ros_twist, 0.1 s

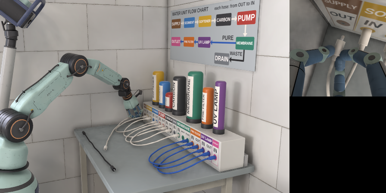R 644 344 56, 48 26 -84, -15 -92 -37, 7, tips 0 -14 145, 4 9 142, -6 8 141. Base. Camera 4 -1270 523, 39 90 -20, 92 -39 0

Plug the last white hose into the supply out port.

twist: {linear: {x: 0.012, y: 0.004, z: -0.004}, angular: {x: -0.04, y: 0.02, z: 0.04}}
gripper: {position: 0.013}
thumb: {thumb_x: 0.000, thumb_y: 0.000, thumb_z: 0.000}
index: {index_x: 0.000, index_y: 0.000, index_z: 0.000}
middle: {middle_x: 0.000, middle_y: 0.000, middle_z: 0.000}
cmd_vel: {linear: {x: 0.000, y: 0.000}, angular: {z: 0.00}}
